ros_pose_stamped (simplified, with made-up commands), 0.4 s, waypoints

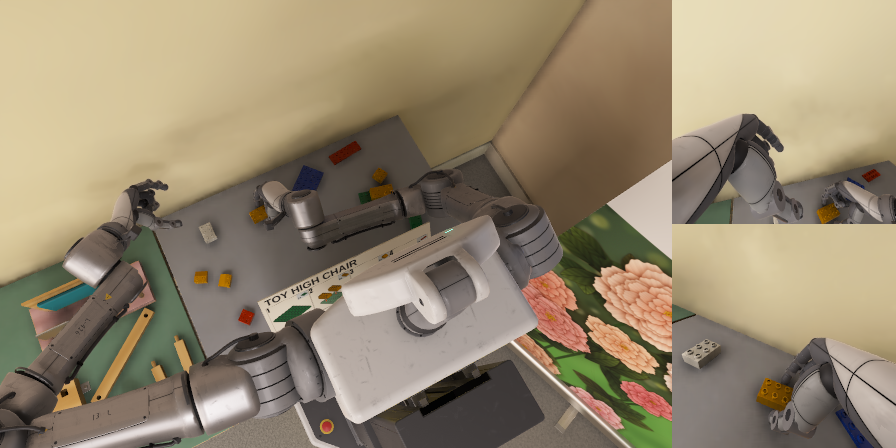R 520 107 24, 0 32 -95, 100 3 1, 26, tips 14 21 134, 16 81 135, 7 47 80, -11 43 71. L 525 299 283, 0 -68 -73, -100 0 0, 50, tips 11 -5 134, 16 -97 135, 7 -47 80, -11 -44 71. Base. Camera 16 186 1335, 28 -18 -94, -45 -89 4
right_pose: {position: {x: 0.5202, y: 0.1066, z: 0.0242}, orientation: {x: -0.688, y: -0.708, z: -0.115, w: 0.112}}
right_gripper: {position: 0.0265}
right_thumb: {thumb_x: 0.0138, thumb_y: 0.0210, thumb_z: 0.1337}
right_index: {index_x: 0.0163, index_y: 0.0805, index_z: 0.1353}
right_middle: {middle_x: 0.0068, middle_y: 0.0468, middle_z: 0.0799}
right_ring: {ring_x: -0.0111, ring_y: 0.0432, ring_z: 0.0710}
left_pose: {position: {x: 0.5245, y: 0.2989, z: 0.2831}, orientation: {x: 0.657, y: -0.660, z: 0.258, w: 0.258}}
left_gripper: {position: 0.0503}
left_thumb: {thumb_x: 0.0111, thumb_y: -0.0052, thumb_z: 0.1339}
left_index: {index_x: 0.0163, index_y: -0.0969, index_z: 0.1349}
left_middle: {middle_x: 0.0066, middle_y: -0.0465, middle_z: 0.0801}
left_ring: {ring_x: -0.0108, ring_y: -0.0438, ring_z: 0.0708}
base: {forward: 0.0000, left: 0.0000, turn_left: 0.000}

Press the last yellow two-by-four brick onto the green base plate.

right_pose: {position: {x: 0.5205, y: 0.0469, z: 0.1242}, orientation: {x: -0.688, y: -0.708, z: -0.115, w: 0.112}}
right_gripper: {position: 0.0262}
right_thumb: {thumb_x: 0.0136, thumb_y: 0.0213, thumb_z: 0.1337}
right_index: {index_x: 0.0162, index_y: 0.0803, index_z: 0.1353}
right_middle: {middle_x: 0.0068, middle_y: 0.0469, middle_z: 0.0801}
right_ring: {ring_x: -0.0111, ring_y: 0.0431, ring_z: 0.0710}
left_pose: {position: {x: 0.5246, y: 0.2987, z: 0.2832}, orientation: {x: 0.657, y: -0.660, z: 0.258, w: 0.258}}
left_gripper: {position: 0.0506}
left_thumb: {thumb_x: 0.0108, thumb_y: -0.0044, thumb_z: 0.1341}
left_middle: {middle_x: 0.0066, middle_y: -0.0465, middle_z: 0.0802}
left_ring: {ring_x: -0.0108, ring_y: -0.0441, ring_z: 0.0703}
base: {forward: -0.0002, left: 0.0000, turn_left: 0.000}
